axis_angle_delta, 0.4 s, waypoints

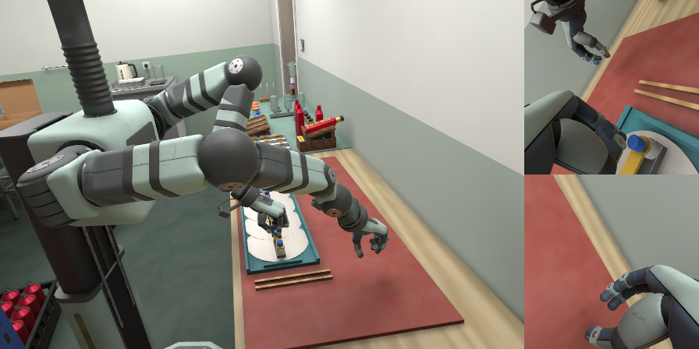R 623 -25 896, 0 0 -100, 91 42 0, 29, tips 12 18 105, 20 60 105, 6 60 105, -9 34 55. L 404 59 896, 14 -2 -99, -97 18 -15, 0, tips 21 -39 70, 14 -42 105, 5 -36 65, -8 -33 59. Base. Camera 466 -693 1434, -10 90 -43, 99 6 -10

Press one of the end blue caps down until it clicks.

right position: 0.0 0.0 0.0; gripper: 2.9; thumb: 0.0 0.0 0.0; index: 0.0 0.0 0.0; middle: 0.0 0.1 0.0; ring: 0.0 0.0 0.0
left position: 0.0 0.1 -1.4; thumb: -0.3 0.2 -0.2; index: 0.0 0.2 -0.1; middle: 0.0 0.0 -0.3; ring: 0.0 0.0 -0.3
base: 0.0 0.0 0.0
